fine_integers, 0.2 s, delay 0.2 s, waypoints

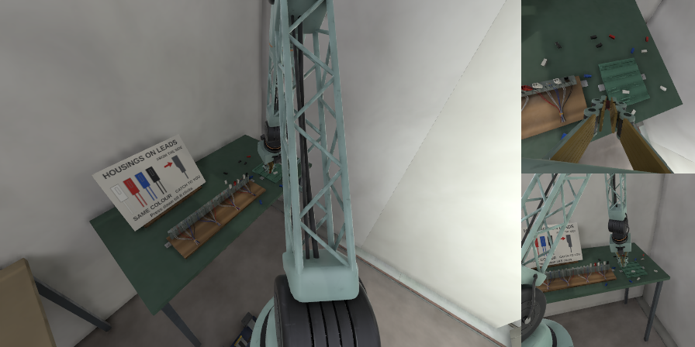R 559 -548 121, 30 -29 -91, -42 -90 14, 10. Camera 35 146 820, 49 -58 -64, -76 -64 0
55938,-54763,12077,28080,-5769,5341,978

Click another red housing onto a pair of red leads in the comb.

61005,-45253,14077,30217,-3439,54,12
